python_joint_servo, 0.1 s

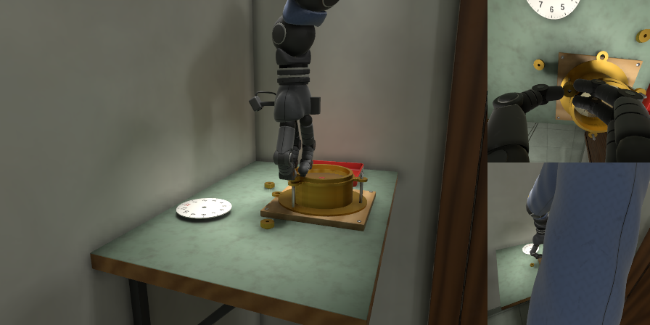R joints 146 0 -141 112 -26 37 -120, 661 63 83, 0 0 -100, 74 -67 0, 14, tips 0 -19 159, 15 17 161, -15 17 160. Torso joints 450. Base. Camera 41 374 279, 92 -31 -23, -33 -94 -3
arm.servo_j([2.546, 0.000, -2.460, 1.953, -0.460, 0.649, -2.102])
arm.gripper.move(0.014)
arm.move_thumb(0.000, -0.019, 0.159)
arm.move_index(0.015, 0.017, 0.161)
arm.move_middle(-0.015, 0.017, 0.160)
torso.move(0.450)
base.move(0.000, 0.000, 0.000)

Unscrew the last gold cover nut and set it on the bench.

arm.servo_j([2.563, -0.019, -2.487, 1.958, -0.414, 0.652, -2.355])
arm.gripper.move(0.000)
arm.move_thumb(0.000, -0.016, 0.158)
arm.move_index(0.015, 0.014, 0.160)
arm.move_middle(-0.015, 0.014, 0.159)
torso.move(0.449)
